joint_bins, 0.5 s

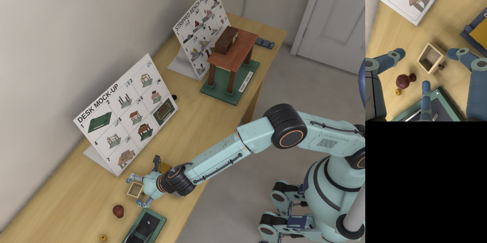R joints -42 46 72 -61 32 -101, 602 432 59, 66 8 -75, -74 -10 -66, 81, tips 0 -48 147, 42 24 147, -42 24 147. Torso joints 226. Base. Camera 227 810 1167, 27 -53 -80, -88 -47 1

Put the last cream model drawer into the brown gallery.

132 140 115 132 124 122 145 128 128 128 128 128 128 128 128 128 128 128 128 128
